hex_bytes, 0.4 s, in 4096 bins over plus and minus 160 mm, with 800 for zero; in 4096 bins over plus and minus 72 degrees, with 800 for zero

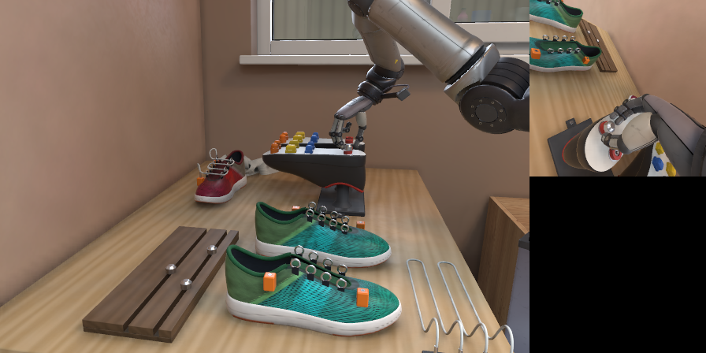R 202 208 1038, 0 100 1, -98 1 -20, 24, tips 12 21 104, 20 57 105, 5 57 105, -9 34 56. Base. Camera 382, 0 27 96, 100 0 0

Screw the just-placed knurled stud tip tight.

8068008008037FE5DFDB18018158008007CF8018007CF800800800800800800800
